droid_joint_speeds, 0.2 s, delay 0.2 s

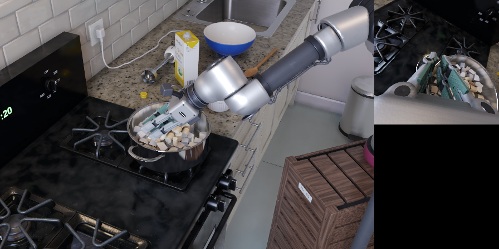R joints -92 31 89 -50 27 70, 358 706 187, 32 64 -70, 89 -46 -1, 12. Camera -499 938 879, 74 -28 -61, -34 -94 2

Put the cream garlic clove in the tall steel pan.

[0.21, 0.03, 0.08, 0.11, -0.12, -0.17, 0.93]
